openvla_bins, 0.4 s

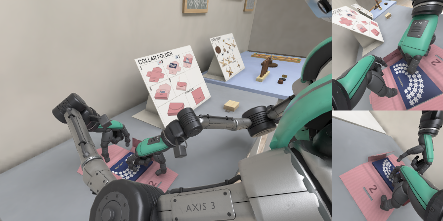R -63 194 630, -11 88 46, -99 -15 3, 37, tips 15 11 113, 15 82 114, 6 44 74, -10 41 66, -22 39 60. L -159 131 661, 8 90 42, -53 40 -75, 52, tips 15 -1 124, 15 -92 125, 7 -44 74, -10 -40 65, -21 -39 59. Base. Camera 1289, 1 -89 -46

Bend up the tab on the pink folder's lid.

128 130 129 128 128 128 102 128 128 128 128 129 129 128 128 128 128 128 128 128 128 128 120 126 130 126 115 125 108 128 121 122 128 137 118 128 128 128 128 128 128 128 128 128 128 128 128
